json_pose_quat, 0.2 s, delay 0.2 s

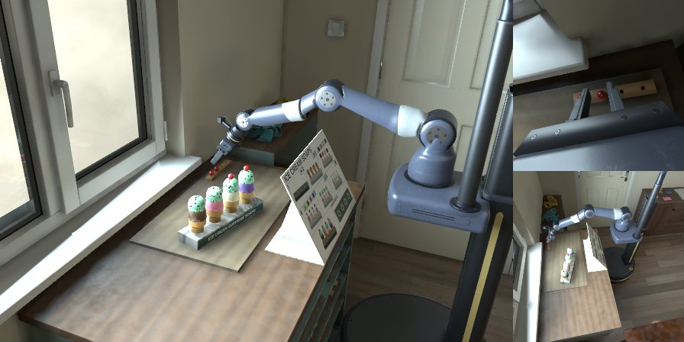R 858 21 79, 58 5 -82, 9 -100 1, 32. Base. Camera 26 1608 900, 34 -83 -44, -92 -39 2
{"arm": {"position": [0.858, 0.021, 0.079], "rotation": [0.011, -0.952, -0.043, -0.303], "gripper": 0.032}, "base": [0.000, 0.000, 0.000]}

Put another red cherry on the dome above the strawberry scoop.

{"arm": {"position": [0.857, 0.020, 0.046], "rotation": [0.011, -0.952, -0.043, -0.302]}}
